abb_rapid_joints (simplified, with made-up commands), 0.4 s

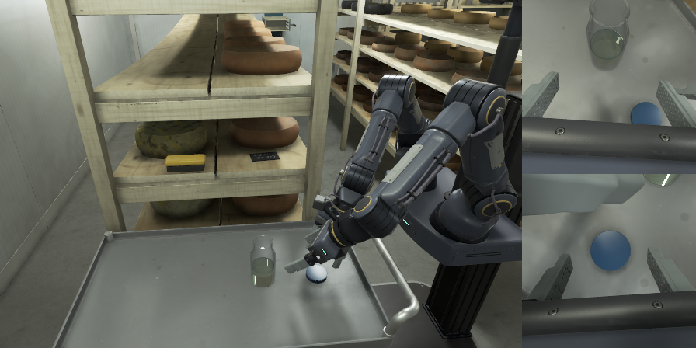R joints -50 65 -8 73 -25 29 29, 514 241 919, 41 28 -87, 57 -82 0, 84. L joints -6 33 -37 91 59 45 -101, 592 305 990, 56 -39 -73, -57 -82 0, 110. Torso joints 519. Camera 752 930 1569, -9 -87 -49, -100 10 0
T_ROB_R: MoveAbsJ [-50.2,65.3,-7.9,72.7,-25.1,29.1,29.4], v10, fine, tool0;
T_ROB_R: g_MoveTo 84.0;
T_ROB_L: MoveAbsJ [-6.0,32.7,-37.5,91.4,58.8,44.9,-100.9], v10, fine, tool0;
T_ROB_L: g_MoveTo 110.0;
Set_torso [518.8];

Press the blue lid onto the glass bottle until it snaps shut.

T_ROB_R: MoveAbsJ [-49.0,69.8,-7.9,69.1,-25.1,28.0,29.0], v80, fine, tool0;
T_ROB_L: MoveAbsJ [5.2,38.2,-25.0,92.1,78.6,42.7,-121.9], v150, fine, tool0;
